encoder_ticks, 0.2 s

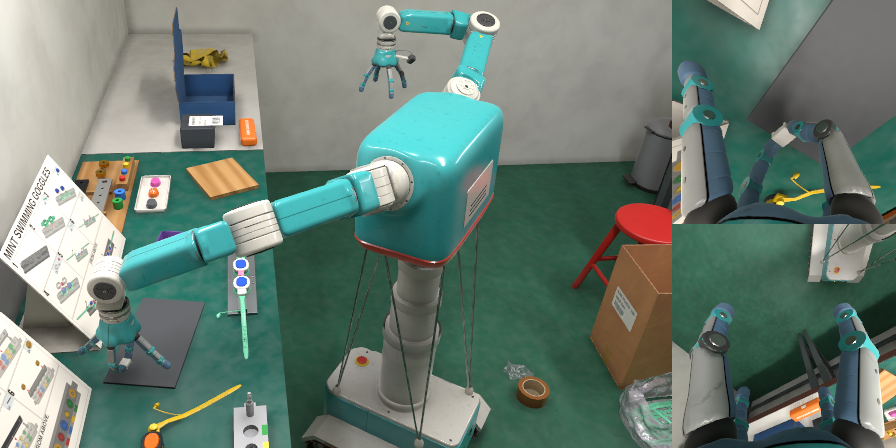R joints 116 104 -98 118 -66 94 169, 346 -420 255, -1 0 -100, 69 72 -1, 126, tips 0 -73 123, 72 0 123, 0 72 123, -72 0 123. L joints 62 92 -94 52 -58 68 -106, 355 751 41, -1 1 -100, 31 -95 -1, 15, tips 0 14 123, 93 0 111, 0 -15 122, -94 0 111. Torso joints 390. Base. Camera -464 1404 1043, 39 -74 -55, -87 -49 4
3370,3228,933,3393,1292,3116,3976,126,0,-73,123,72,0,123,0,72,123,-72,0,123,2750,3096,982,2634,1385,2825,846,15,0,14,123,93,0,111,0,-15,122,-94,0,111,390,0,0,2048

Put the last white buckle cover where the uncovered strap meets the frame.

3370,3227,933,3392,1292,3115,3976,126,0,-73,123,72,0,123,0,72,123,-72,0,123,2804,3161,980,2790,1320,2820,1035,1,0,-2,114,97,0,108,0,6,110,-97,0,107,390,0,0,2048
